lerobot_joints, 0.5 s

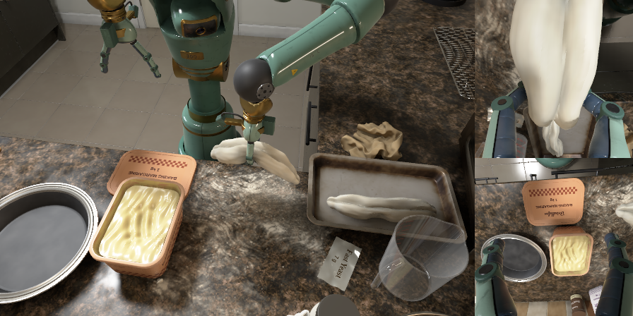R joints 108 27 -84 107 107 -98 -9, 341 -28 263, 0 0 -100, 0 100 0, 83, tips 0 -50 96, 0 49 97. L joints 111 53 -120 110 95 -72 47, 378 199 118, 0 0 -100, -100 10 0, 16, tips 0 15 96, 0 -11 96. Torso joints 467. Camera 824 256 612, -66 -13 -74, -17 98 -2
{"right_j1.pos": 107.8, "right_j2.pos": 27.2, "right_j3.pos": -84.0, "right_j4.pos": 106.6, "right_j5.pos": 106.9, "right_j6.pos": -98.4, "right_j7.pos": -8.7, "right_grip.pos": 100, "right_thumb_x.pos": 0.0, "right_thumb_y.pos": -49.5, "right_thumb_z.pos": 96.4, "right_index_x.pos": 0.0, "right_index_y.pos": 49.0, "right_index_z.pos": 96.9, "left_j1.pos": 110.6, "left_j2.pos": 53.3, "left_j3.pos": -120.2, "left_j4.pos": 109.6, "left_j5.pos": 95.0, "left_j6.pos": -72.0, "left_j7.pos": 47.1, "left_grip.pos": 19, "left_thumb_x.pos": 0.0, "left_thumb_y.pos": 15.4, "left_thumb_z.pos": 95.7, "left_index_x.pos": 0.0, "left_index_y.pos": -11.0, "left_index_z.pos": 95.7, "t1.pos": 467.1}

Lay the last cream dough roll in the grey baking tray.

{"right_j1.pos": 107.6, "right_j2.pos": 27.2, "right_j3.pos": -84.1, "right_j4.pos": 106.6, "right_j5.pos": 106.7, "right_j6.pos": -98.3, "right_j7.pos": -8.7, "right_grip.pos": 100, "right_thumb_x.pos": 0.0, "right_thumb_y.pos": -49.5, "right_thumb_z.pos": 96.5, "right_index_x.pos": 0.0, "right_index_y.pos": 49.0, "right_index_z.pos": 96.9, "left_j1.pos": 117.1, "left_j2.pos": 70.5, "left_j3.pos": -122.6, "left_j4.pos": 109.6, "left_j5.pos": 94.5, "left_j6.pos": -78.6, "left_j7.pos": 32.7, "left_grip.pos": 2, "left_thumb_x.pos": 0.0, "left_thumb_y.pos": 11.0, "left_thumb_z.pos": 94.7, "left_index_x.pos": 0.0, "left_index_y.pos": -4.9, "left_index_z.pos": 93.8, "t1.pos": 468.3}
